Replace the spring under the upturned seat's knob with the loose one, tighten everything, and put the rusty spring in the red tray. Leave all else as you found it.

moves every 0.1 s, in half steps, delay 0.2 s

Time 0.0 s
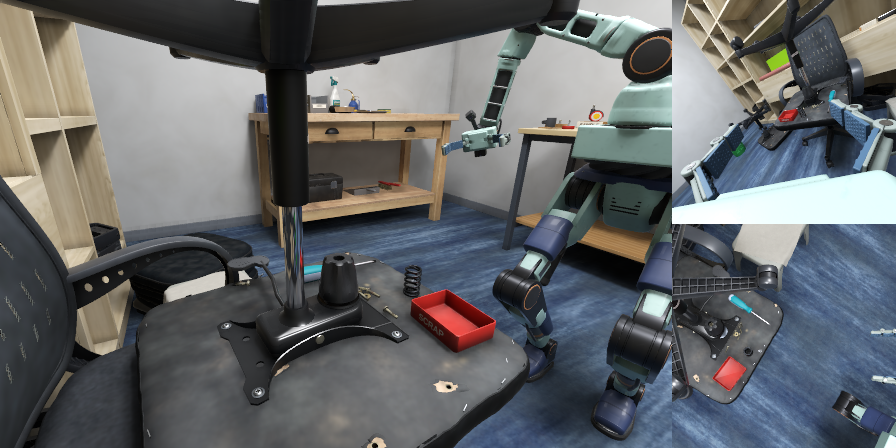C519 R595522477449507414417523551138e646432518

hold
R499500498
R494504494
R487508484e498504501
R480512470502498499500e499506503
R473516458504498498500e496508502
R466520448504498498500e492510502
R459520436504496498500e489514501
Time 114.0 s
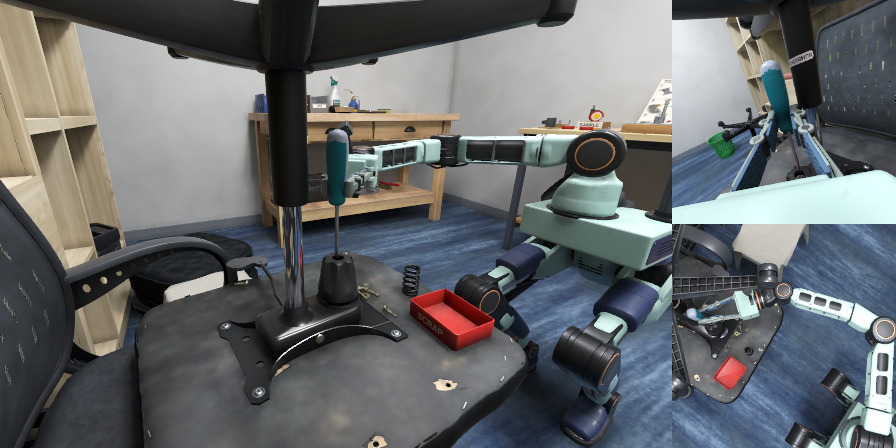C519 R501526370480499402402500520021e585525497

R504498498498564501500e491520487
R502496499498562501500
R501496497500562500500
R500498496500564500500
R498496496500564500500
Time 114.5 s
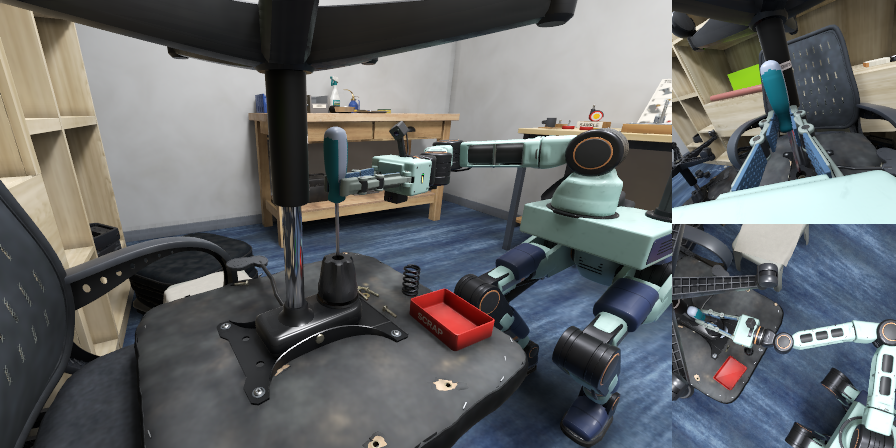C519 R503525370424498435435500576021e587530498

R497496495499562498500
R497496495499556498500
R497498495500548500500
R498500496500530500500
hold
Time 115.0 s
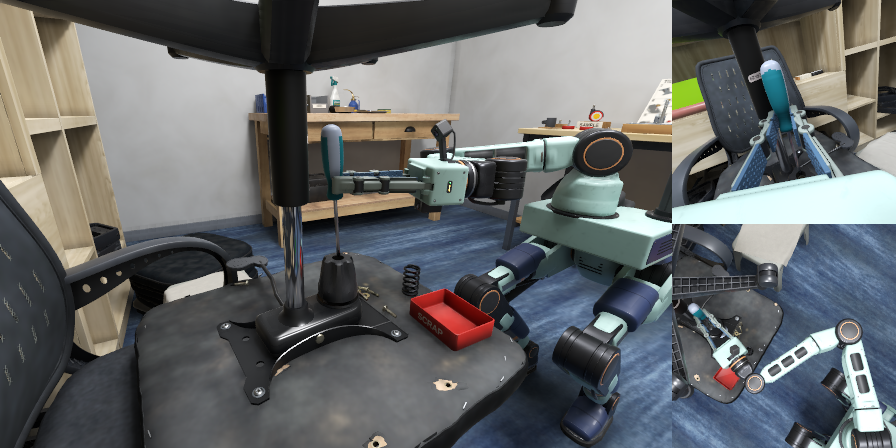C519 R503525369401500486486500599021e570532467

hold
hold
R500498500
R500502500
R501512502
R501518502500498500500
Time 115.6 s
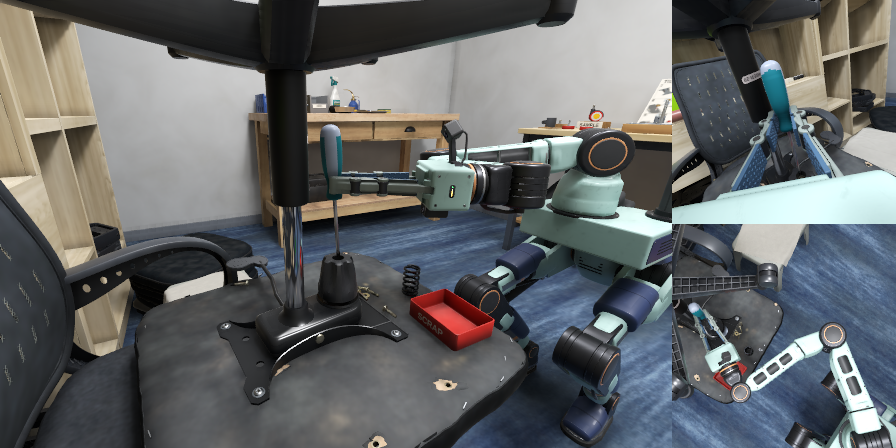C519 R503525369400500499499500600021e568532458

R496512502
R494504501
R499504498
R505500497
R500500496
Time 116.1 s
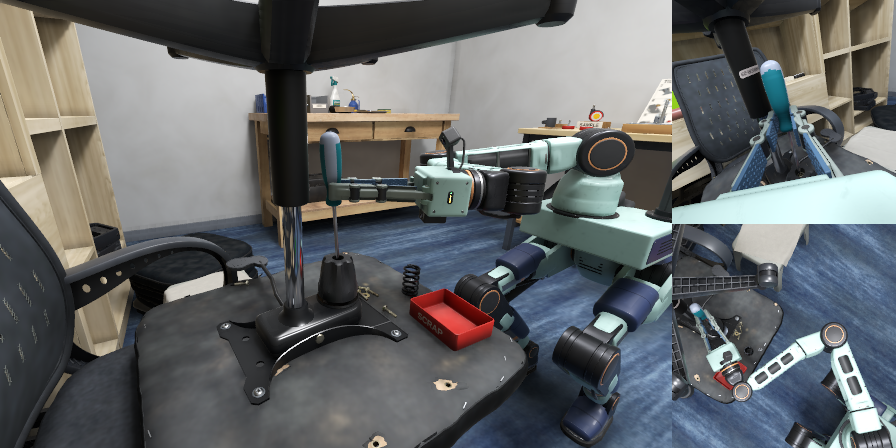C519 R503528369400500498498500600021e568533459

R495500498499496498500
R498502501499486498500
R501502502499474503500
R502504504501464502500
R502504504500456500500
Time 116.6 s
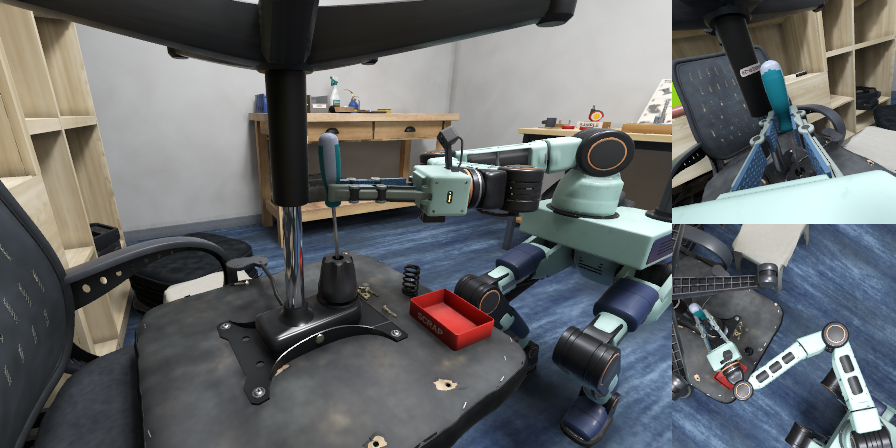C519 R503528369400501493493500600021e569533462

R502504504500452500500
R502504504502450499500
R501506502501452497500
R499506503501452497500
R496506502504450498500
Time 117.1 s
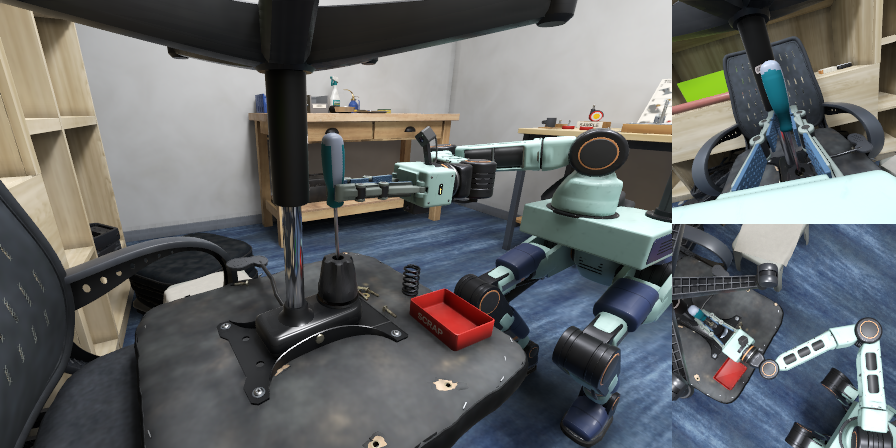C519 R503528369411499455455500589021e579531488

R496506502502452499500
R494508501501454497500
R493508499502452499500
R495508498502452499500
R495508498500454500500
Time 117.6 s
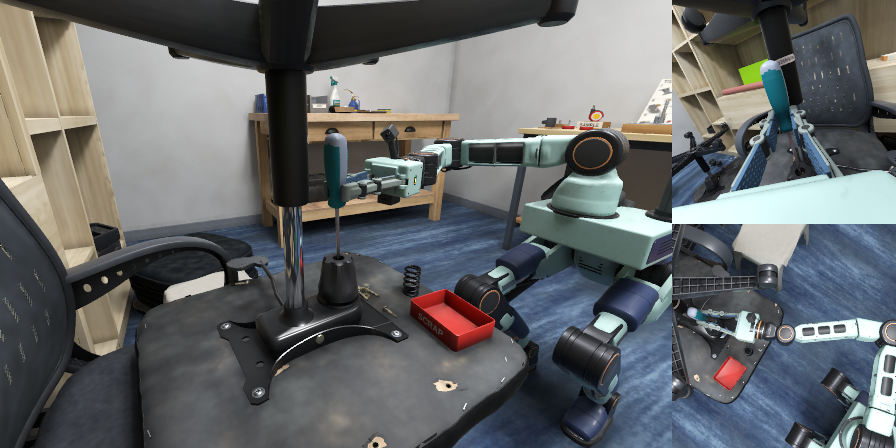C519 R503527370439499421421500561021e589528502

R495508498500454500500
R495508498500454500500
R495508498500462500500
R495506498500474500500
R496500497501486502500
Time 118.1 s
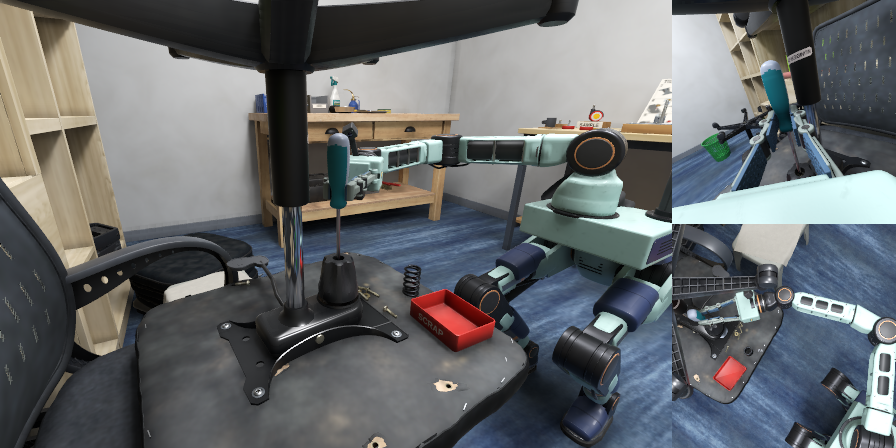C519 R502527370480500402402500520021e583525495

R498494496501504502500
R497492499498524501500
R498490501496542502500
R501494502496550502500
R505496502498558501500
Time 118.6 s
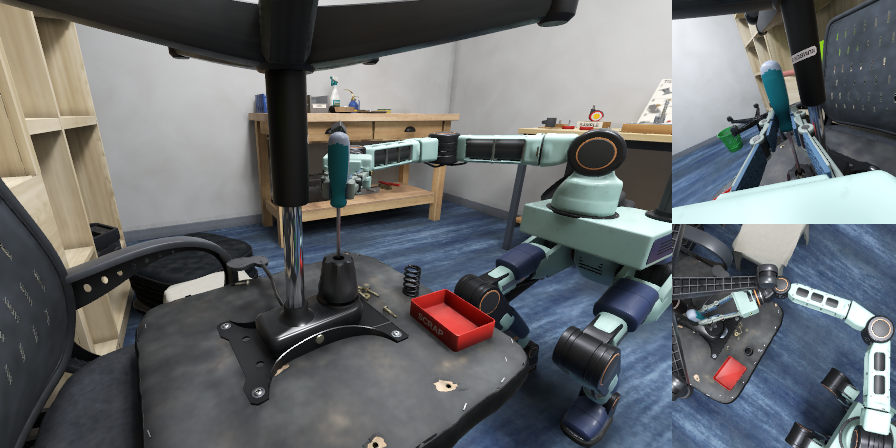C519 R502526370484500401401500516021e582524493

R505498502498560501500
R504498500499562503500e500528496
R502498499498562501500e475524466
R503496496498562501500
R500496496498564501500
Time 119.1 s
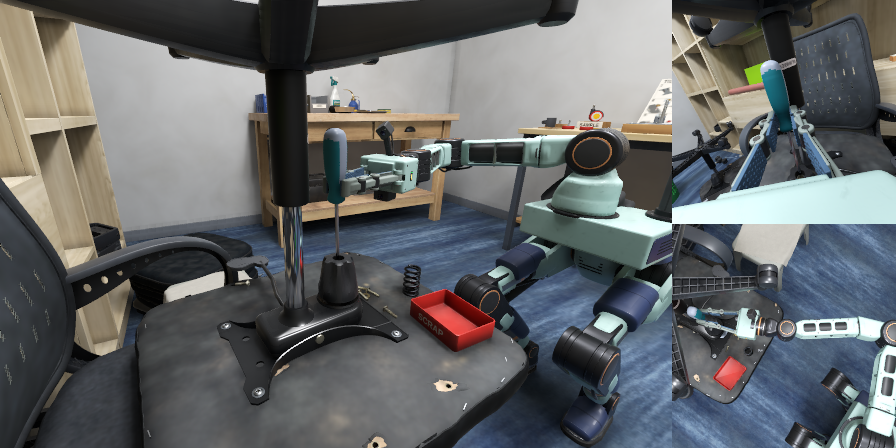C519 R503526370435498424424500565021e589529501

R498496496500566500500
R498496496500566500500
R497498495499564498500
R497498495499556498500
R497498495500548500500
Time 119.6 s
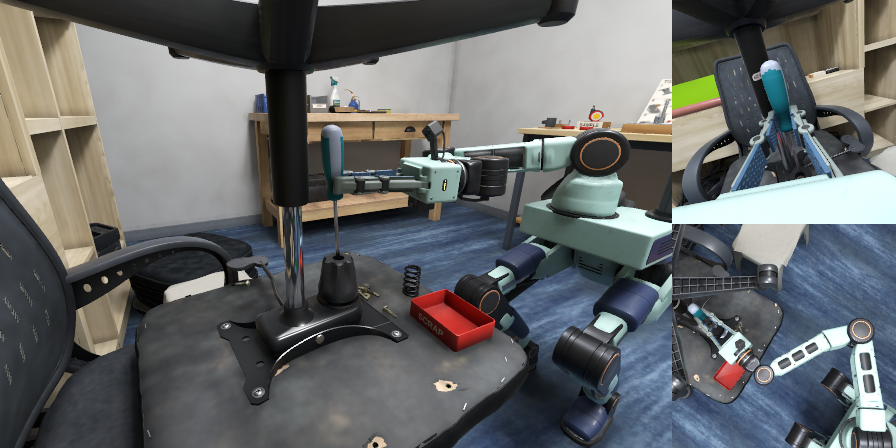C519 R503525369404499474474500596021e573533476

R498496496500532500500
R499498498500514500500
hold
R499500498
hold
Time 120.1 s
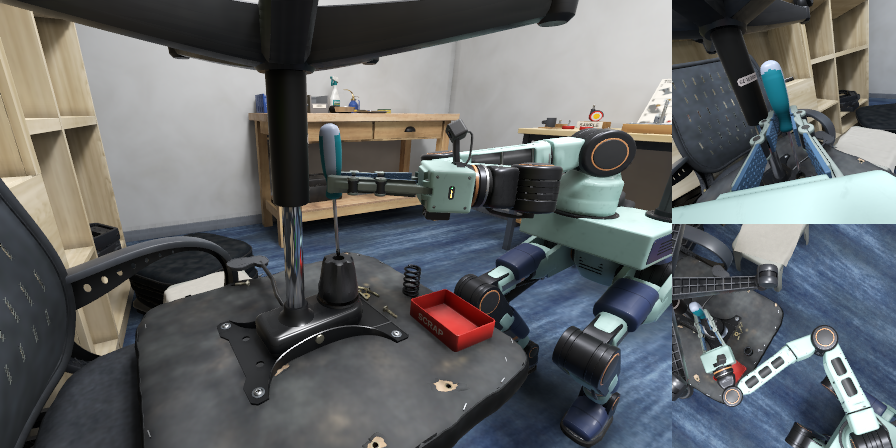C519 R503525369400500509509500600021e567533450

hold
R503510501500498500500
R504520500500496500500
R498516501
R493504499
R499502498
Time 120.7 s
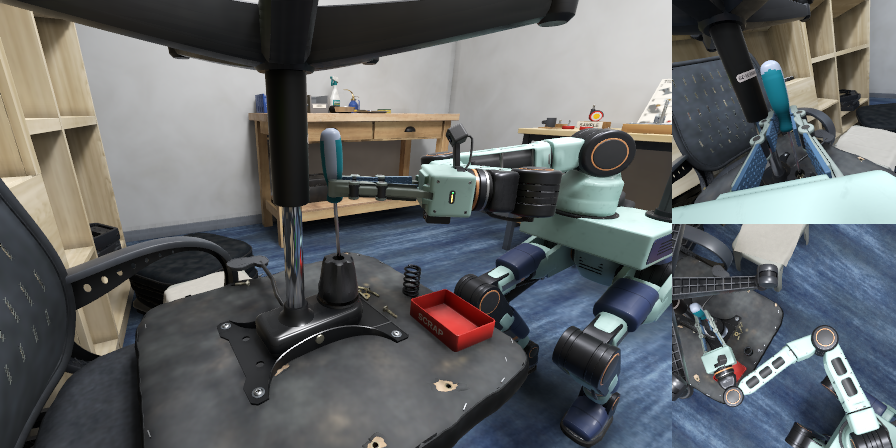C519 R503527369400500508508500600021e567534451

R505500497
R501500497
R496500497499498498500
R497500499499488498500
R501502502498478501500
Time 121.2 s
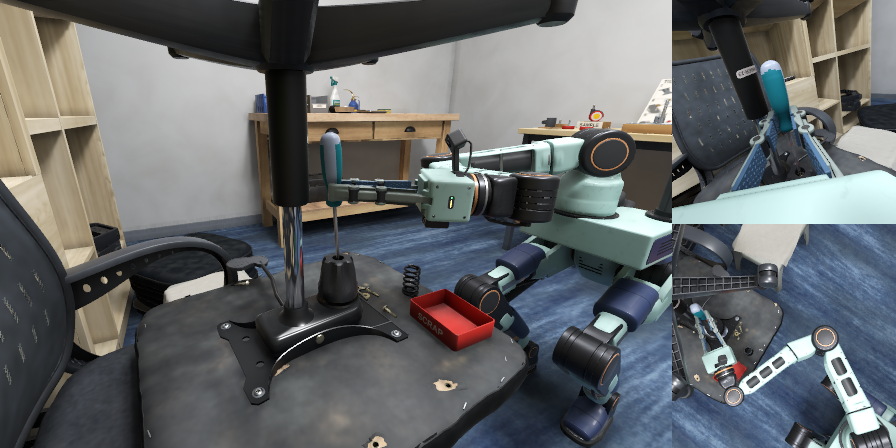C519 R503528368400499508508500600021e567534451

R502502504499466503500
R502504504501456502500
R502504504502452499500
R502504504502450499500
R500504504502452499500
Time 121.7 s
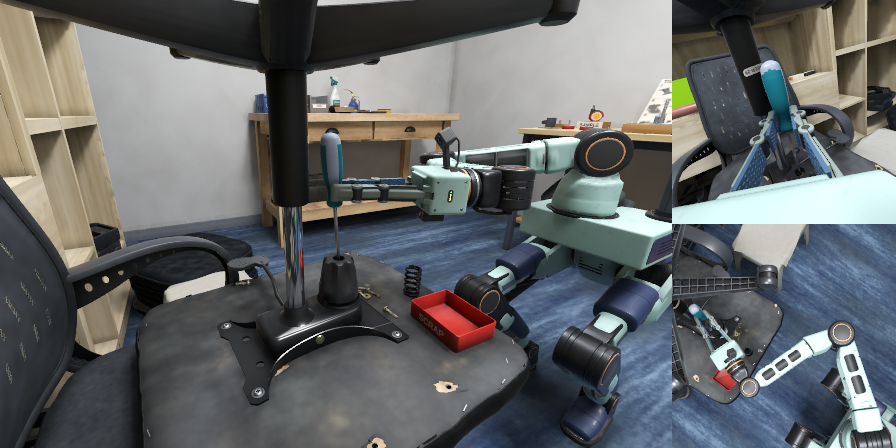C519 R503528369401500483483500599021e571534468

R500506504502452499500
R499506503502452499500
R497506504501452497500
R495506503501450497500
R494508501502450499500
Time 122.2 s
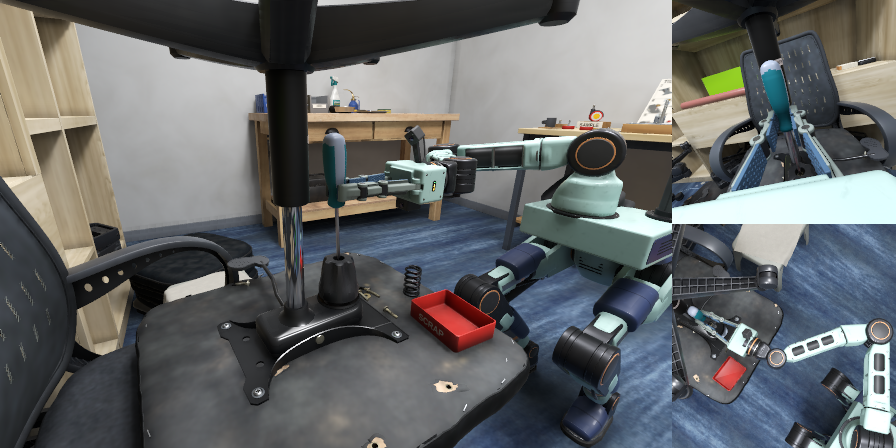C519 R503527369419499442442500581021e584532495

R494508501502452499500
R494508501502452499500
R494508501502454499500
R494508501502454499500
R494508501502452499500
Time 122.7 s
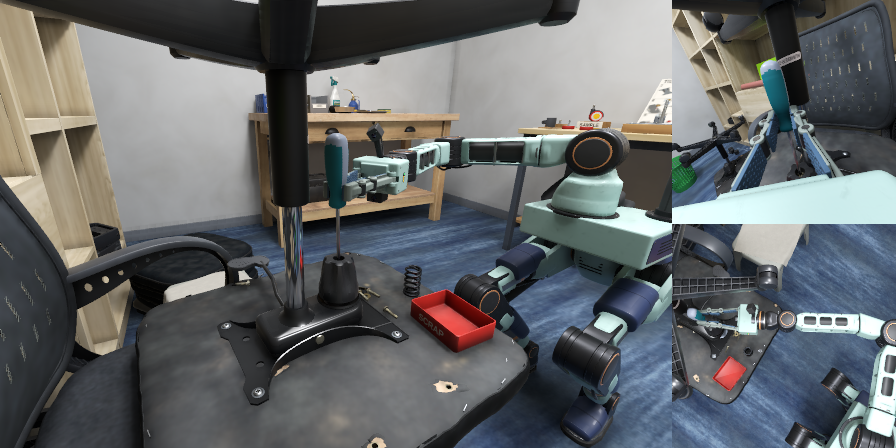C519 R502527370453499411411500547021e589527502

R493508499503454501500
R495508498501460502500
R495506498501470502500
R497502499501484502500
R497496499501498502500e496504493
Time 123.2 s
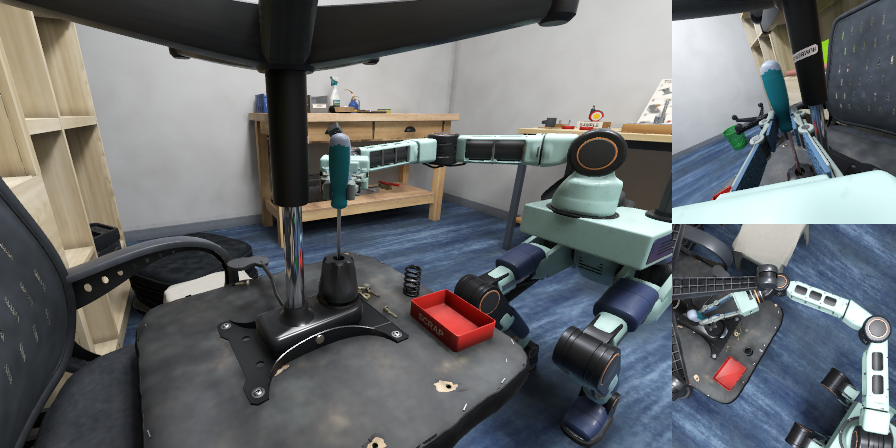C519 R502527370495500400400500505021e579524488

R497492499500518500500
R499490498498536501500
R502494499496550502500
R503498501496558502500
R504500503498560501500
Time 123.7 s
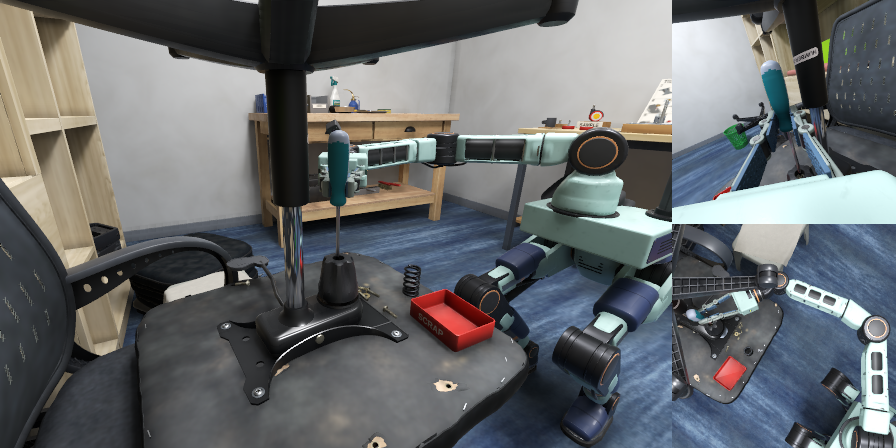C519 R501526370489500401401500511021e581524491

R505498502498562501500
R504498500498564501500
R502498499498564501500e478526471
R501496497500564500500
R501496497500564500500
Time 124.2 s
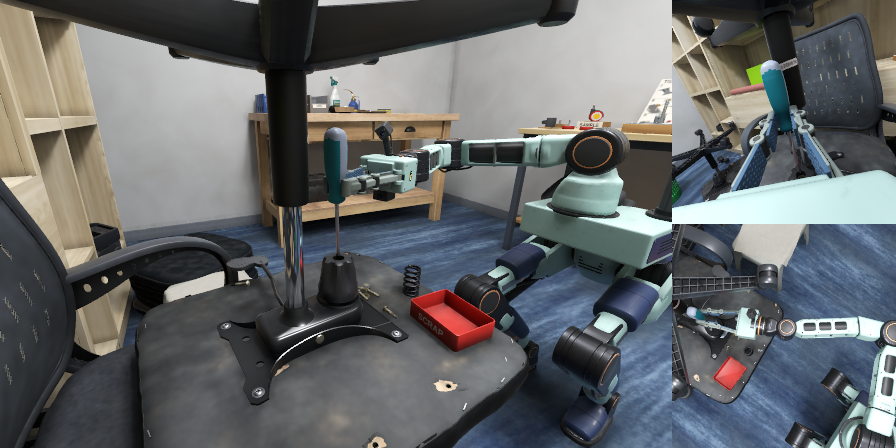C519 R503525370436498423423500564021e589530501

R500496496500564500500
R497496495500562500500
R497496495499558498500
R497498495499552498500
R498498496500538500500
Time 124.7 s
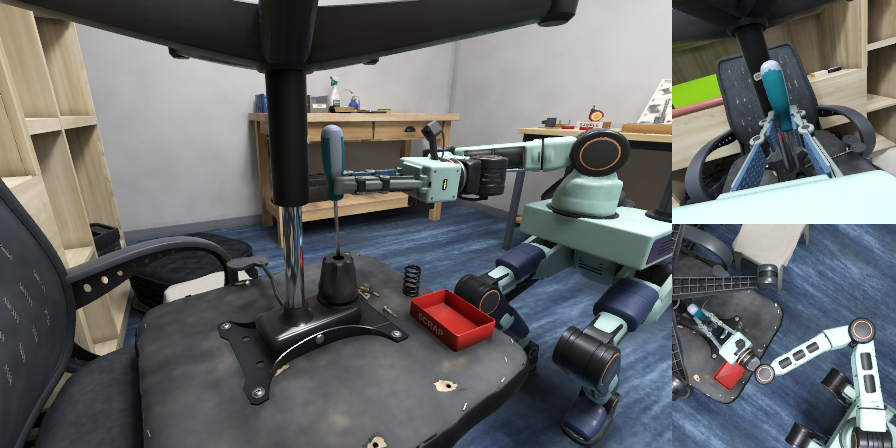C519 R503525369404499472472500596021e574533477

R499498498500518500500
hold
hold
hold
hold
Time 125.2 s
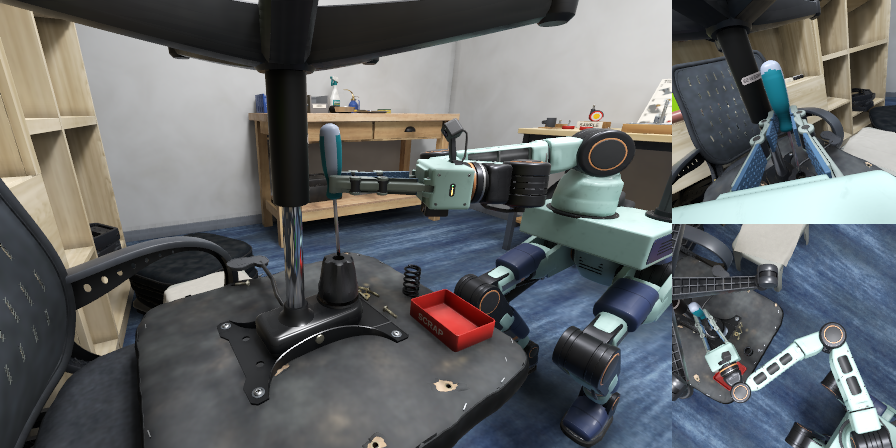C519 R503525369400500499499500600021e568532457

R502512499
R503520501
R498516501
R494504501
R499504498
R505500497
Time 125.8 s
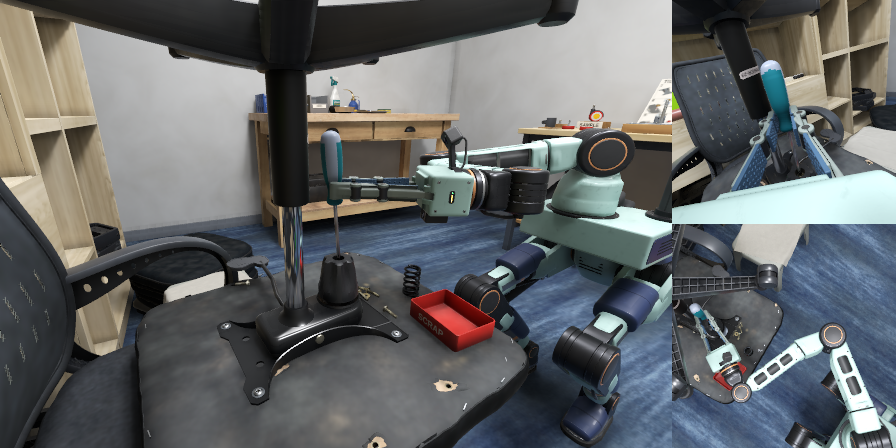C519 R503527369400499499499500600021e568534458

R501500497
R495500498500498500500
R496502500500490500500
R499504503501478502500
R502504504501466502500
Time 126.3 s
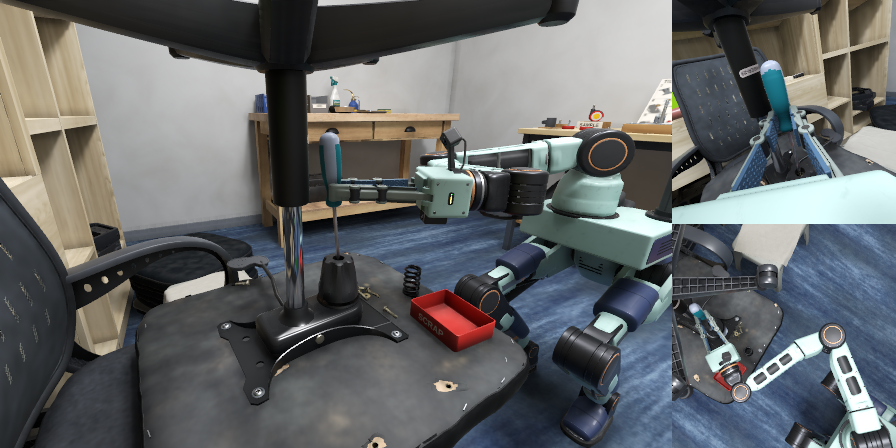C519 R503528368400500498498500600021e568534458

R502504504500456500500
R502504504500452500500
R502506504502452499500
R501506502502450499500
R499506503501450497500
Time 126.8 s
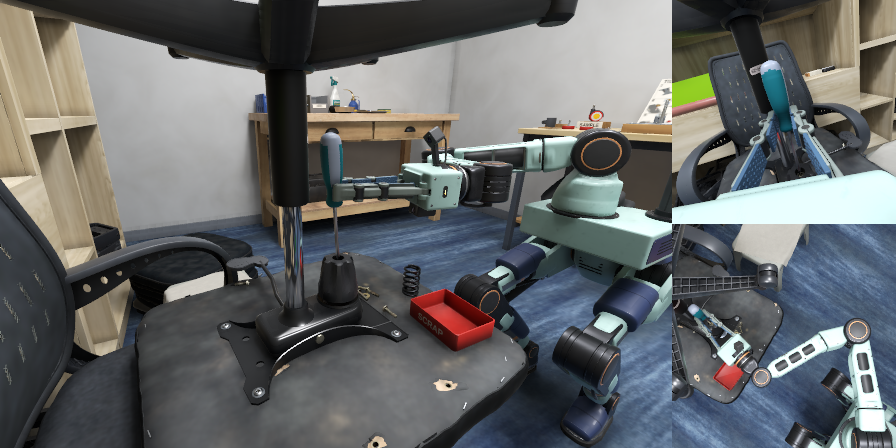C519 R503528369406499467467500594021e575533480

R499506503501452497500
R498508501501452497500
R496508500502452499500
R496508500502450499500
R496508502502452499500
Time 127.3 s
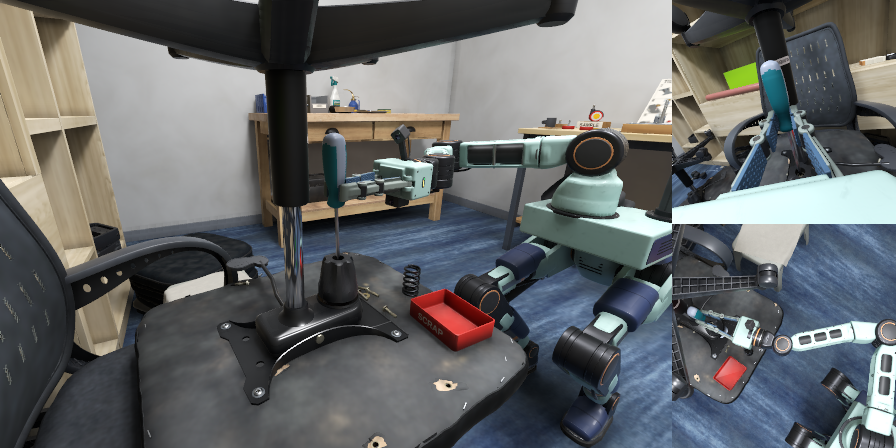C519 R503527370430499429429500570021e588529500

R496508500502454499500
R496508500502452499500
R496508500502454499500
R496508500500460500500
R496508500501470502500
